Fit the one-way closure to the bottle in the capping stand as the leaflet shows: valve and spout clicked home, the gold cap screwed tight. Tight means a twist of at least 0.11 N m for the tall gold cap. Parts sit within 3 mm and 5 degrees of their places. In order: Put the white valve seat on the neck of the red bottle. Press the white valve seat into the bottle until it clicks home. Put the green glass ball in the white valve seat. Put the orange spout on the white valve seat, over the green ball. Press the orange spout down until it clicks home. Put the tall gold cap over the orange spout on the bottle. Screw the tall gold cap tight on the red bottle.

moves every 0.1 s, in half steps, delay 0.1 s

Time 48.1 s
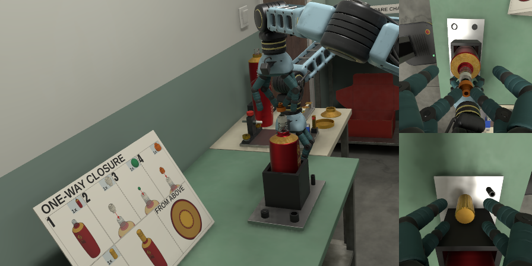C521 R551645555498600496590500456047t519468631i519532631m481532631r481469632e612568600 L540595530500600500410500544071t519544631i519457631m481488631r481514632e568542458

hold
L504508498502500504500
L506516497503500508500
L506522497
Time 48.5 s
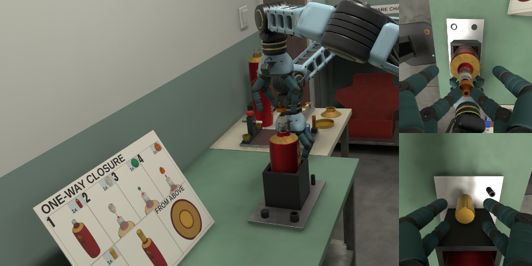C521 R551645555498600496590500456047t519468631i519532631m481532631r481469632e612568600 L540596530500600500410499544071t519544631i519457631m481488631r481514632e568542458

L504520498502500504500
L502514498
hold
hold
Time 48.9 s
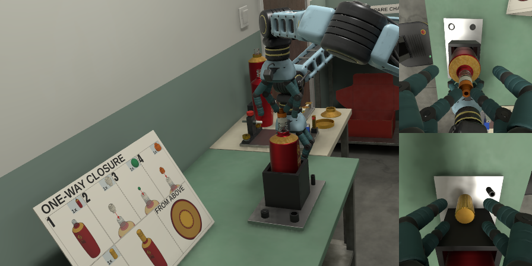C521 R551645555498600496590500456047t519468631i519532631m481532631r481469632e612568600 L541599530496600502410496544071t519544631i519457631m481488631r481514632e567543456

hold
Lt500492500i500508500m500496500r500505500
Lt500487500i500509500m500496499r500504499
Lt500488500i500509500r500504499
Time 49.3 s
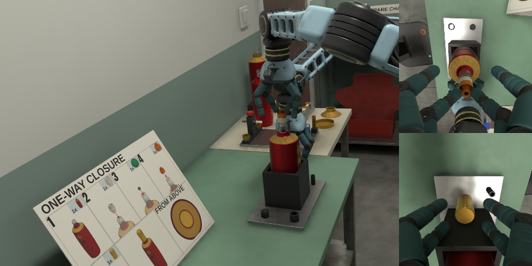C521 R551645555498600496590500456047t519468631i519532631m481532631r481469632e612568600 L541599530496600502410496544068t519542631i519458631m481488631r481515632e567543456

Lt500489500i500508500m500495500r500503500
Lt500490500i500507500m500495501r500502500
Lt500490500i500507500
Lt500493500i500506500m500498500
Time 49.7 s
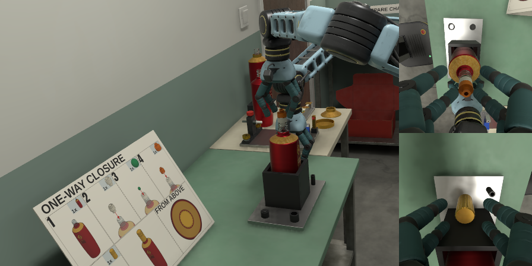C521 R551645555498600496590500456047t519468631i519532631m481532631r481469632e612568600 L541599530497600502410496544040t519525631i519469631m481482631r481519632e567543456

Li500506500
Li500506500
Li500506500
Li500505500
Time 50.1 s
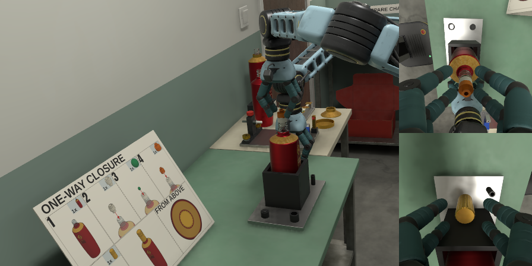C521 R551645555498600496590500456047t519468631i519532631m481532631r481469632e612568600 L541599530497600502410496544027t519520631i519476631m481480631r481520632e567543456

hold
hold
R502514500
R502528500
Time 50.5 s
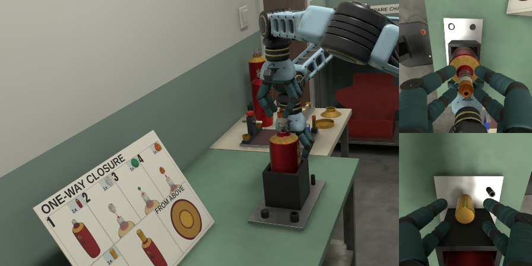C521 R551645555498600496590500456047t519468631i519532631m481532631r481469632e612568600 L541599530497600502410496544024t519520631i519480631m481480631r481520632e567543456

R502534500
R500530498e493508493
R502528498
R502524498 L502498498
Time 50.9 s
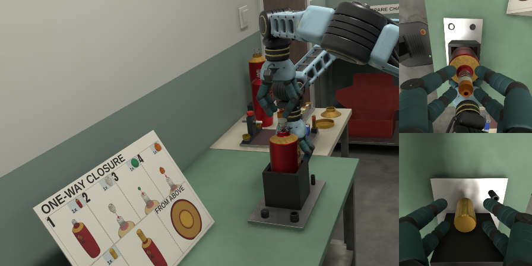C521 R551650556498600495590500456047t519468631i519532631m481532631r481469632e611570600 L540599530497600502410496544023t519520631i519480631m481480631r481520632e567543456

R502516498 L500488500498500496500
R502508500 L498478500495500492500
L500480502
hold
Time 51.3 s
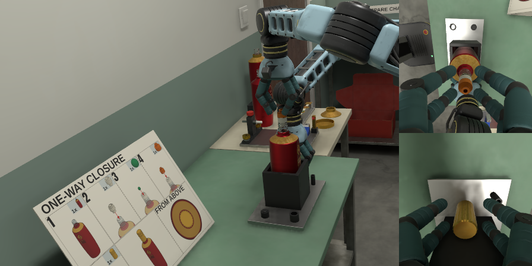C521 R551653555498600496590500456047t519468631i519532631m481532631r481469632e611571599 L540597530499600500410499544023t519520631i519480631m481480631r481520632e567543457

hold
L502498498
hold
Lt500495500i500506500m500505500r500494499
hold
Lt500495500i500506500r500494500
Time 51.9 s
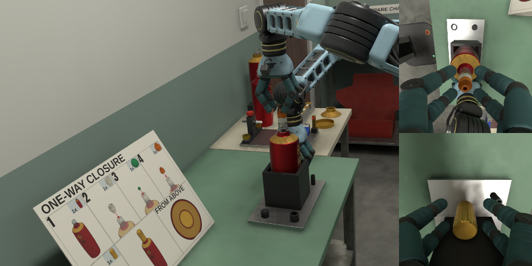C521 R551653555498600496590500456047t519468631i519532631m481532631r481469632e611571599 L540596530500600500410500544021t519519631i519481631m481481631r481519632e567543458

Lt500495500i500506500m500505500r500495500
Lt500495500i500506500m500505500r500495500
Lt500495500i500506500r500495500
Lt500495500i500506500m500505500r500495500
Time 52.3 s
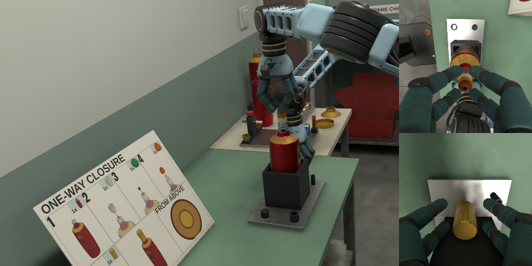C521 R551653555498600496590500456047t519468631i519532631m481532631r481469632e611571599 L540596530500600500410500544007t519512631i519489631m481487631r481512631e567543458

Lt500495500i500506500m500505500r500495500
Lt500495500m500505500r500495500
L502506498m500505500
L502512498t500495498i500508497m500505498r500494498
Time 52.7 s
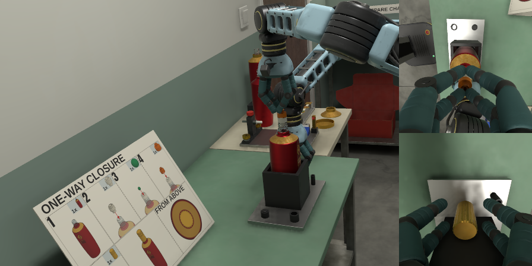C521 R551653555498600496590500456047t519468631i519532631m481532631r481469632e611571599 L540596530500600500410500544000t519507632i519493632m481492631r481507631e567543458

L500518498i500507497
L500520500i500506497m500504498
L500524500t500495498i500507497m500506498r500494498
L500530500i500509497r500494498
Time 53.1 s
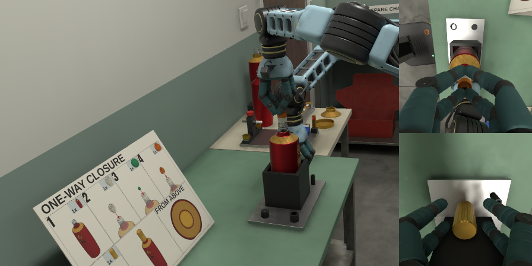C521 R551653555498600496590500456047t519468631i519532631m481532631r481469632e611571599 L540598530500600500410500544000t519506632i519494632m481493631r481506631e567543458

hold
L498528498i500508496
Lt500496498
Li500507496
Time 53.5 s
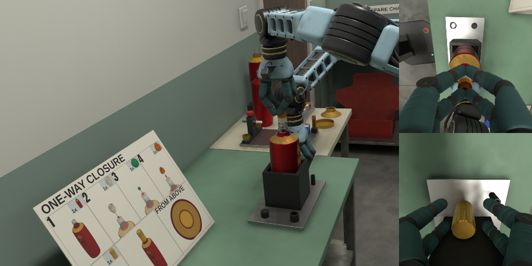C521 R551653555498600496590500456047t519468631i519532631m481532631r481469632e610571599 L540598530500600502410499544000t519506632i519494632m481493630r481506631e566544458

Lr500494498
Lt500496498m500505499
R496500500
R494500503 Lt500497498i500506497m500505499
hold
R496502500
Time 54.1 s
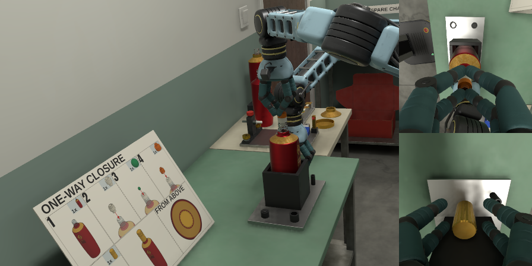C521 R551653555498600496590500456047t519468631i519532631m481532631r481469632e610571598 L540598530500600502410499544000t519506631i519494632m481493630r481506630e566544458

Lr500495499
hold
Lt500497499
Li500505498
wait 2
R496502500 Lm500505499
Lt500498499
hold
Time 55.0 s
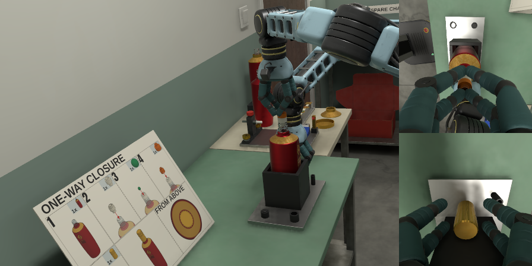C521 R550653555498600496590500456047t519468631i519532631m481532631r481469632e610571598 L540598530500600502410499544000t519507631i519494631m481493630r481506630e566544458

Lt500498498i500504497
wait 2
Rm500491500r500510500 Li500504498
Rm500494502r500507502 Lm500505499
Rm500494502r500507502
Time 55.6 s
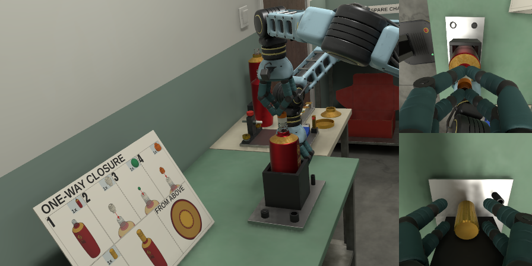C521 R550654555498600496590500456047t519468631i519532631m481531631r481470632e610571598 L540598530500600502410499544000t519507630i519494630m481493630r481506630e566544458

Rm500493501r500508501
Rm500491500r500510500
Rm500490499r500511499
Rm500489499r500511498
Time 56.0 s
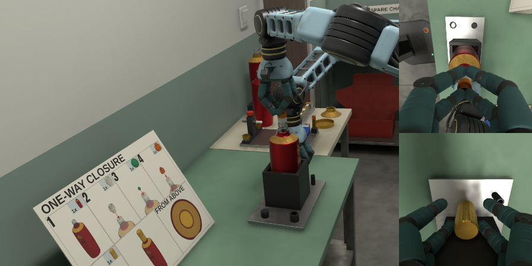C521 R550653555498600496590500456047t519468631i519532631m481524633r481478634e610571598 L540598530500600502410499544000t519507630i519494630m481493630r481506630e566544458

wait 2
Lt500498499
hold
Li500503498
hold
R498498500 L500522498t500499500i500503499m500504500r500496499
R498482502 L500502498t500512503i500489503m500491503r500509503
R500458502 L500482496498500500500t500536505i500463505m500467505r500534505
R503430506 L498472480510498497500t500550501i500448501m500451502r500551502
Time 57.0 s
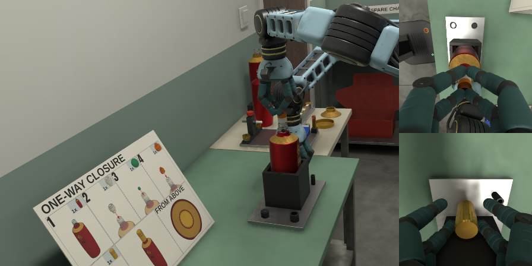C521 R550653556498600496590500456047t519468631i519532631m481524635r481479634e610571598 L540598530500600501410500544001t519510631i519493631m481492630r481506630e566544458

R507408507500498500500 L500468460526496494500t500539497i500457497m500453498r500544498
R509398511500486500500 L503480442537492490500i500475496m500473496
R505396514500470500500 L500494432543492488500t500506498i500490497m500489497r500511497
R502404518500452500500 L496506432545492486500i500497499e496534368
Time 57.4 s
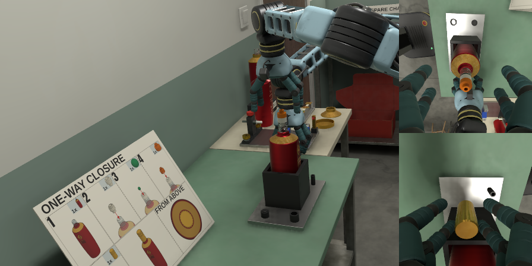C521 R550639557497600495591500458047t519468631i519532631m481524635r481479634e613565601 L539594526503599513409497542098t519558632i519444632m481445632r481554632e565543446

R498410520500438498500 L494512436547492486500t500499500e504544371
R498412522500432498500 L496520438549492483500
R498414520500428500500 L498526440551490483500i500501500
R498412516500428500500 L499536444555490483500m500501500
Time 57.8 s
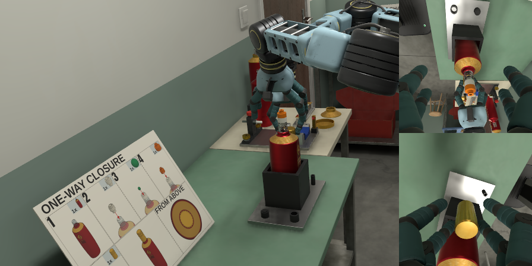C521 R550622561500600495600500490047t519468631i519532631m481524635r481479634e616559602 L538596515510591541407494536101t519559631i519441631m481442631r481558631e566550423

R497416512500428500500 L499544452557490483500
R497420506500428500500 L501554464559490482500t500499500i500501500
R494426501500428500500 L501562472559490482500
R491432493502428500500 L502566480557490483500
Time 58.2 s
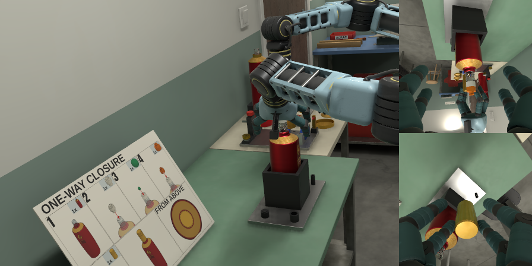C521 R549609563501600495596500528047t519468631i519532631m481524635r481479634e617556601 L538601508514573566405493529100t519558631i519442631m481443631r481558631e572565404

R489434485502430500500 L503568486553490485500
R487436473500428500500 L503568492549490485500
R484438461500428500500 L506568495547490486500
R479446446500428500500 L506568503551490485500
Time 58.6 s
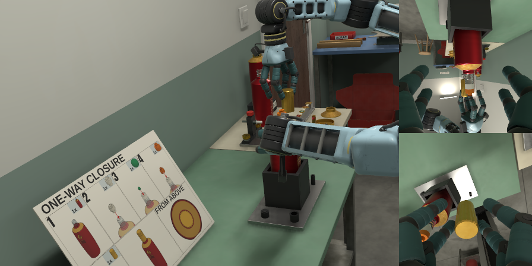C521 R547595561504600496571500570047t519468631i519532631m481524635r481479634e613552596 L539614505516542589402494520098t519557631i519443631m481443631r481558631e577578396

R476454432500430500500 L507566509553490485500
R472462418500430500500 L505556516549490487500
R472468414500430502500 L506542518539492488500
R474476418500432502500 L506528522526494494500e490542525
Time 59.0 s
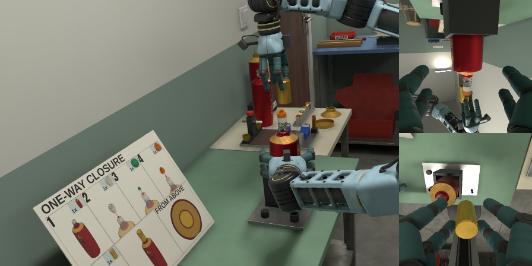C521 R542586550506600498535500594047t519468631i519532631m481524635r481479634e607550583 L539624506513512598401498513098t519557631i519443631m481443631r481558631e578590397

R479484430500438502500 L506520524e490526521
R487496447498454502500 L507516528504498500500e486514521
R492506463498472500500 L507512528
R496510480 L507508529
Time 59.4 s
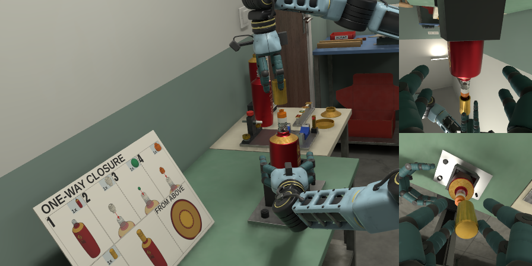C521 R538583536506600500498500600047t519468631i519532631m481524635r481479634e602549567 L539629510511500599401500511098t519557631i519443631m481443631r481558631e577595401

L507504529
R502502500500500502500 L507504529
L507502529
L505500532
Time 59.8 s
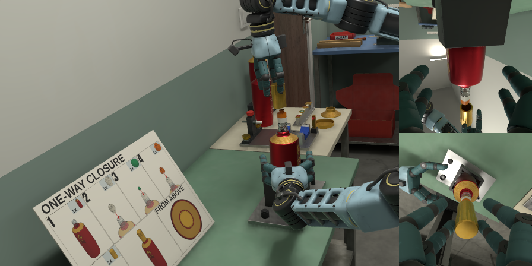C521 R537584534506600500492500600047t519468631i519532631m481524635r481479634e601550564 L540630515511500599401500511098t519557631i519443631m481443631r481558631e575597404

L505498532
L505498530
L507498529
L507498529
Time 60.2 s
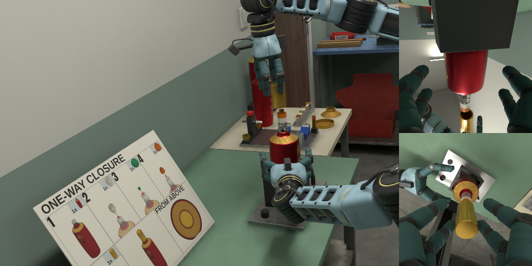C521 R537584534505600500492500600047t519468631i519532631m481524635r481479634e601550564 L541630520511500599401500511098t519557631i519443631m481443631r481558631e573599407

L507498531
L505500532
L505500530
L507500529
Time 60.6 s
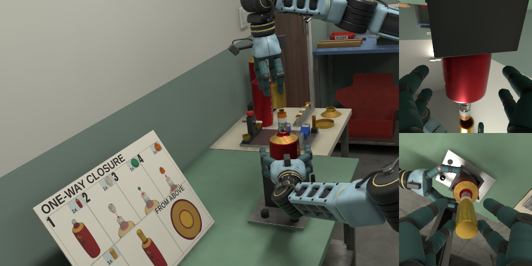C521 R537584534505600500493500600047t519468631i519532631m481524635r481479634e601550564 L541630525511500599401500511098t519557631i519443631m481443631r481558631e572600410

L507498529
L507498529
L505498528
L504498520
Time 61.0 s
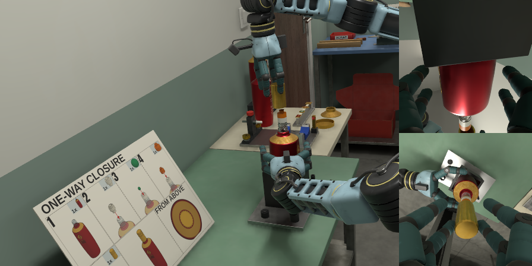C521 R537584534505600500493500600047t519468631i519532631m481524635r481479634e601550564 L542630530511500599401500511098t519557631i519443631m481443631r481558631e570602413

hold
hold
hold
hold
hold
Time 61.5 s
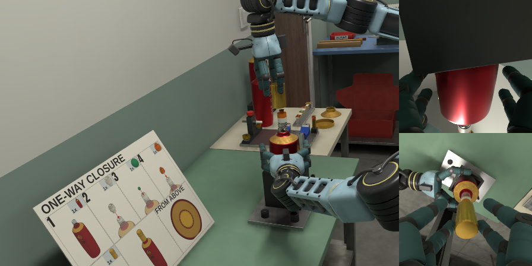C521 R537584534505600500493500600047t519468631i519532631m481524635r481479634e601550564 L542630533511500599401500511098t519557631i519443631m481443631r481558631e570602415

R506498503 L504500504
R508498503
R510498503 L504500504
hold
hold
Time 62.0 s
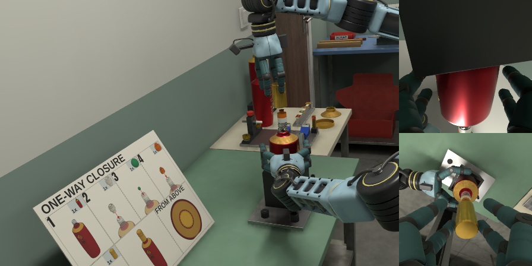C521 R537584534505600500493500600047t519468631i519532631m481524635r481479634e601550565 L542630533511500599401500511098t519557631i519443631m481443631r481558631e569602415

hold
R504510502 Lt500493500i500506500m500508500r500493500
R506520499 Lt500488500i500511500m500513500r500488500
R506528499 Lt500489500i500511500m500513500r500489500
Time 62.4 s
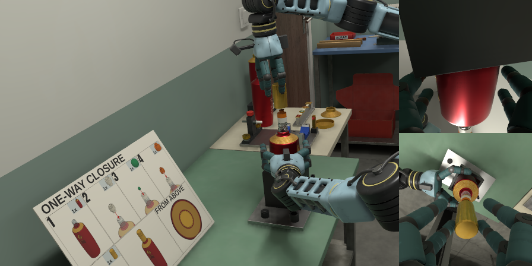C521 R538585534505600500493500600047t519468631i519532631m481524635r481479634e602550566 L542630533511500599401500511091t519553631i519446631m481446631r481555631e569602415

R504530502 Lt500496500i500509500m500506500r500491500
R504536502 Lt500501500i500504500m500501500r500496500
R502540502 Lt500496500i500506500m500508500r500494500
R504542502 Lt500484500i500522499m500524499r500478499
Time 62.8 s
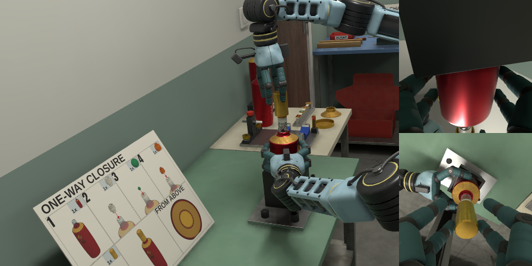C521 R538591534505600500492500600047t519468631i519532631m481524635r481479634e601552569 L542630533511500599401500511079t519548631i519453631m481453631r481547631e569602415

R504540502 Lt500473497i500537494m500539493r500462494
R504534502e499508508 Lt500471496i500542491m500544490r500458491
R504524500 Li500542491
R504514500
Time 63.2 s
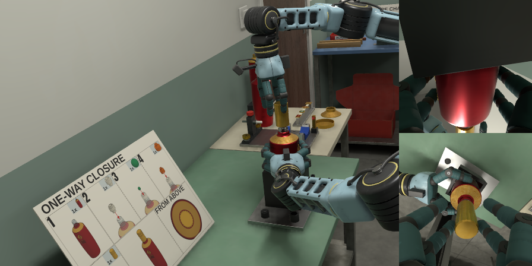C521 R538598534505600500493500600047t519468631i519532631m481524635r481479634e601555571 L542630533511500599401500511074t519545631i519454631m481455631r481544631e569602415

hold
hold
R503500508500530500500
R503500512500560500500
